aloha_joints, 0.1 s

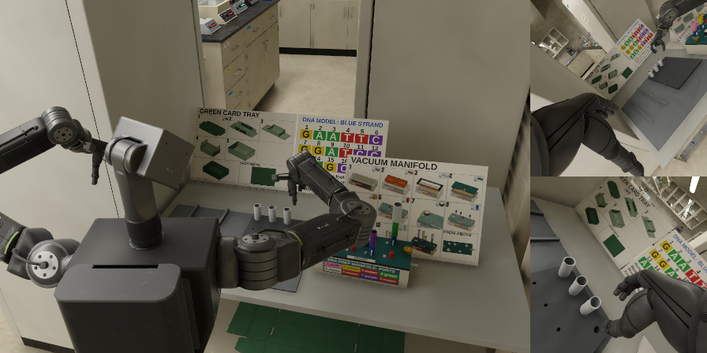R joints 74 52 -71 85 63 -61 29, 635 -287 935, 0 1 -100, 99 10 0, 41, tips 12 12 104, 20 66 106, 5 66 105, -8 34 55, -17 32 50. L joints 145 68 -107 126 106 -76 35, 399 206 1173, 0 0 -100, -91 42 0, 81, tips 13 10 103, 18 -89 104, 3 -90 105, -11 -90 102, -24 -88 86. Torso joints 683. Base. Camera -674 -291 1780, 86 6 -50, 5 -100 -4
[2.536, 1.191, -1.864, 2.200, 1.848, -1.319, 0.610, 1.00, 0.013, 0.010, 0.103, 0.018, -0.089, 0.104, 0.003, -0.090, 0.105, -0.011, -0.090, 0.102, -0.024, -0.088, 0.086, 1.284, 0.911, -1.237, 1.487, 1.105, -1.072, 0.503, 0.51, 0.012, 0.012, 0.104, 0.020, 0.066, 0.106, 0.005, 0.066, 0.105, -0.008, 0.034, 0.055, -0.017, 0.032, 0.050, 0.683, 0.000, 0.000, 0.000]

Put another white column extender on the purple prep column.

[2.537, 1.192, -1.863, 2.201, 1.849, -1.319, 0.611, 1.00, 0.013, 0.010, 0.103, 0.018, -0.089, 0.104, 0.003, -0.090, 0.105, -0.011, -0.090, 0.102, -0.024, -0.088, 0.086, 1.252, 0.835, -1.256, 1.425, 1.049, -1.029, 0.519, 0.51, 0.012, 0.013, 0.104, 0.020, 0.066, 0.106, 0.005, 0.066, 0.105, -0.008, 0.034, 0.055, -0.017, 0.032, 0.050, 0.683, 0.000, 0.000, 0.000]
